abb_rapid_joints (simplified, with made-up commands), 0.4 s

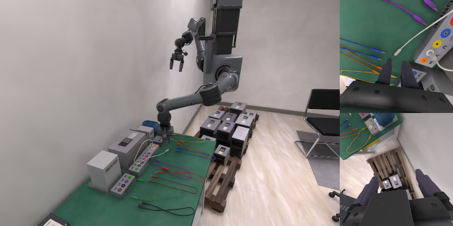R joints 0 141 47 138 -53 48 145, 312 -185 482, 18 5 -98, 61 -79 7, 94. L joints 90 53 -112 93 -65 10 18, 476 306 106, -7 -18 -98, 92 -38 0, 25. Torso joints 510. Base. Camera 605 1297 817, -14 -88 -45, -99 17 -2
T_ROB_R: MoveAbsJ [-0.5,141.0,46.6,138.1,-53.1,48.5,145.5], v10, fine, tool0;
T_ROB_R: g_MoveTo 94.0;
T_ROB_L: MoveAbsJ [90.3,52.6,-111.6,93.3,-65.0,9.7,18.3], v10, fine, tool0;
T_ROB_L: g_MoveTo 25.1;
Set_torso [509.9];
Set_base [0.0,0.0,0.0];

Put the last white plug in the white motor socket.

T_ROB_R: MoveAbsJ [-0.6,141.0,46.6,138.4,-53.0,48.2,145.6], v10, fine, tool0;
T_ROB_L: MoveAbsJ [89.9,45.7,-116.6,87.5,-63.8,12.4,-1.0], v80, fine, tool0;
Set_torso [511.7];
Set_base [0.1,0.1,0.0];
